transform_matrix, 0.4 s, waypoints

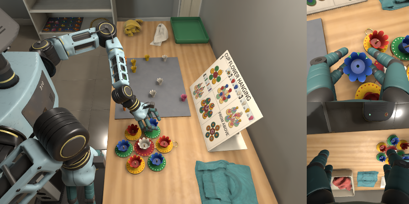R 352 -301 363, 0 0 -100, 0 100 0, 112, tips 19 -66 131, 19 66 131, -19 66 131, -19 -66 131. L 530 64 72, 62 -17 -76, -25 -97 0, 38, tips 19 27 131, 19 -27 131, -19 -27 131, -19 27 131. Base. Camera 491 -485 881, 4 65 -76, 100 -2 3
right matrix: -1.000 0.000 -0.002 0.352 0.000 1.000 0.001 -0.301 0.002 0.001 -1.000 0.363; gripper: 0.112; thumb: 0.019 -0.066 0.131; index: 0.019 0.066 0.131; middle: -0.019 0.066 0.131; ring: -0.019 -0.066 0.131
left matrix: 0.739 -0.253 0.624 0.530 -0.190 -0.967 -0.167 0.064 0.646 0.004 -0.763 0.072; gripper: 0.038; thumb: 0.019 0.027 0.131; index: 0.019 -0.027 0.131; middle: -0.019 -0.027 0.131; ring: -0.019 0.027 0.131
base: 0.000 0.000 0.000

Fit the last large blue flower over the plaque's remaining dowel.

right matrix: -1.000 0.000 -0.002 0.352 0.000 1.000 -0.001 -0.301 0.002 -0.001 -1.000 0.363
left matrix: 0.739 -0.253 0.624 0.532 -0.190 -0.967 -0.166 0.063 0.646 0.004 -0.763 0.054; gripper: 0.037; middle: -0.019 -0.026 0.130; ring: -0.019 0.026 0.131
